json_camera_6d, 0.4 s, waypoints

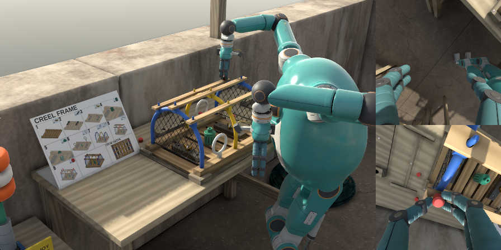R 183 -242 2054, -2 92 40, -31 37 -88, 15, tips 0 -18 145, 12 14 146, -12 13 146. L 224 116 1325, 1 90 43, 16 -43 89, 110, tips 0 65 145, 12 -63 146, -12 -63 147. Base. Camera 955, 0 -90 -44
{"right": {"position": [0.183, -0.242, 2.054], "rotation": [0.951, 0.138, -0.278, -0.310, 0.372, -0.875], "gripper": 0.015, "thumb": [0.000, -0.018, 0.145], "index": [0.012, 0.014, 0.146], "middle": [-0.012, 0.013, 0.146]}, "left": {"position": [0.224, 0.116, 1.325], "rotation": [-0.988, -0.062, 0.142, 0.155, -0.426, 0.891], "gripper": 0.110, "thumb": [0.000, 0.065, 0.145], "index": [0.012, -0.063, 0.146], "middle": [-0.012, -0.063, 0.147]}, "base": [0.000, 0.000, 0.000]}

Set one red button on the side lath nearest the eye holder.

{"right": {"position": [0.183, -0.245, 2.052], "rotation": [0.951, 0.135, -0.279, -0.310, 0.372, -0.875], "gripper": 0.029, "thumb": [0.000, -0.024, 0.145], "index": [0.012, 0.022, 0.146], "middle": [-0.012, 0.022, 0.146]}, "left": {"position": [0.223, 0.115, 1.325], "rotation": [-0.988, -0.062, 0.142, 0.155, -0.426, 0.891], "gripper": 0.110, "thumb": [0.000, 0.065, 0.146], "index": [0.012, -0.063, 0.146], "middle": [-0.012, -0.063, 0.146]}, "base": [0.000, 0.000, 0.000]}
